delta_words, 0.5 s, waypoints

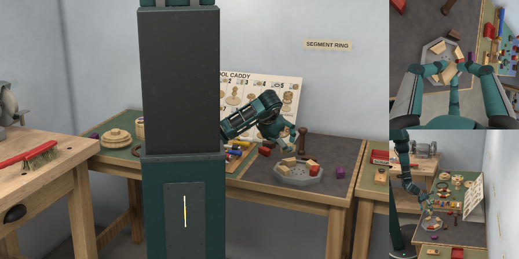R 321 632 1528, 61 73 31, 70 -31 -65, 25, tips 0 -24 152, 13 8 150, -20 11 152. Base. Camera 760, -1 35 94, 100 2 0

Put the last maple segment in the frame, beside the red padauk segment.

R right 60 down 40 near 41 tipnear 2 cw 5 tipright 2 close 15t500504498i500500500m505495497 B500500500
